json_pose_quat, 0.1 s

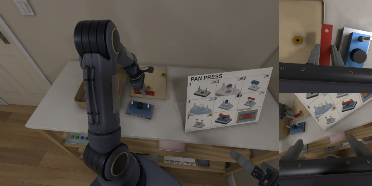R 306 -149 255, 52 56 -64, 42 -82 -38, 110. L 453 341 72, 18 -32 -93, -87 -48 0, 25. Base. Head 38 51. Camera 32 48 686, 50 39 -78, 62 -79 0
{"right": {"position": [0.306, -0.149, 0.255], "rotation": [0.264, -0.896, -0.136, -0.331], "gripper": 0.110}, "left": {"position": [0.453, 0.341, 0.072], "rotation": [0.094, 0.846, -0.499, 0.164], "gripper": 0.025}, "base": [0.000, 0.000, 0.000], "head": [0.665, 0.887]}

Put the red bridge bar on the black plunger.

{"right": {"rotation": [0.264, -0.895, -0.136, -0.332]}, "left": {"position": [0.413, 0.324, 0.098], "rotation": [0.103, 0.833, -0.520, 0.160], "gripper": 0.018}, "head": [0.662, 0.887]}
